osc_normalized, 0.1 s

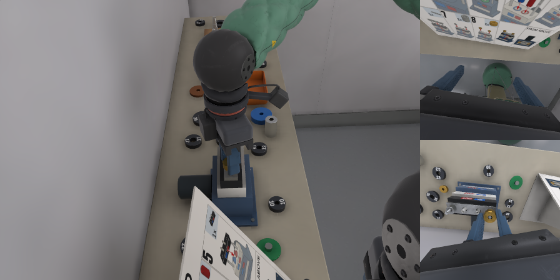R 743 -51 158, 0 -1 -100, -46 89 0, 27. L 553 264 233, 0 0 -100, 0 -100 0, 110. Camera 666 401 633, 18 -72 -67, -98 -17 -8

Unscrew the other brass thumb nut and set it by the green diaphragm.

[0.000, -0.002, 0.002, 0.001, 0.000, 0.336, 1.00, 0.000, -0.002, 0.000, 0.000, 0.000, 0.000, -1.00]
